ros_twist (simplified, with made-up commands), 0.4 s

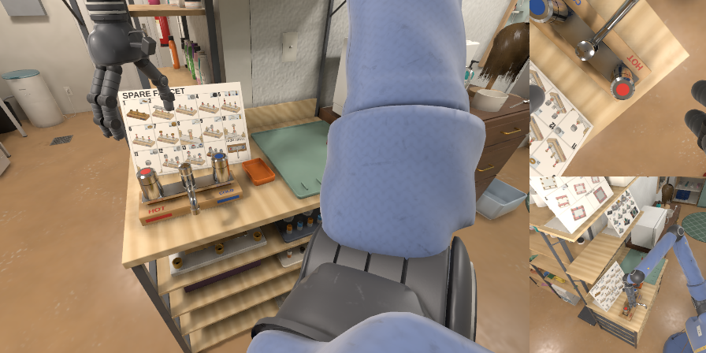R 615 -345 308, -1 0 -100, -15 99 0, 135, tips 0 -80 177, 15 78 179, -15 78 179. Base. Head -56 37. Camera 103 -78 521, 44 -66 -61, -83 -56 0

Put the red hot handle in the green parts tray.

twist: {linear: {x: 0.038, y: 0.013, z: -0.081}, angular: {x: 0.00, y: -0.02, z: 0.58}}
gripper: {position: 0.108}
thumb: {thumb_x: 0.000, thumb_y: 0.022, thumb_z: 0.000}
index: {index_x: 0.000, index_y: -0.042, index_z: 0.000}
middle: {middle_x: 0.000, middle_y: -0.042, middle_z: 0.000}
cmd_vel: {linear: {x: 0.000, y: 0.000}, angular: {z: 0.000}}
head: {pan: 0.00, tilt: 0.00}
